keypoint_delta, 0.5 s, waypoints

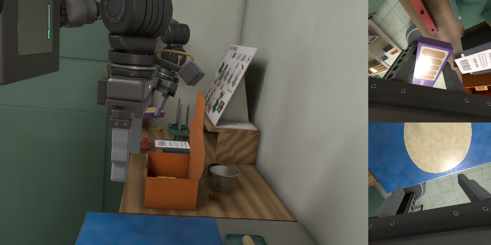R -66 179 507, 0 100 0, -2 0 -100, 110. L -92 267 1281, -30 94 -17, 75 12 -66, 54. Base. Camera 1259, 2 23 97, 100 -9 0

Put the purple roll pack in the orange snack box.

R500500500 L506500309545502520532509457
